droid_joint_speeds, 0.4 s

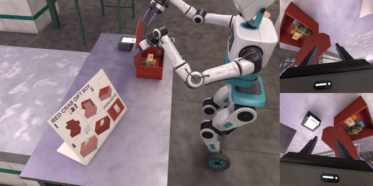R joints 81 14 -10 41 43 -92 -40, 737 -231 255, 47 44 -77, -68 73 0, 79. L joints 73 29 -39 80 58 -87 6, 680 182 256, 58 -29 -76, 45 89 0, 81. Torso joints 321. Base. Camera 353 1267 981, 20 -70 -69, -96 -28 0

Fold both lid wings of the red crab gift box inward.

[-0.10, -0.11, -0.03, -0.05, -0.04, 0.18, 0.01, 0.38, -0.08, -0.14, -0.08, -0.13, -0.12, 0.18, 0.00, 0.37, 0.000, 0.000, 0.000, 0.000]
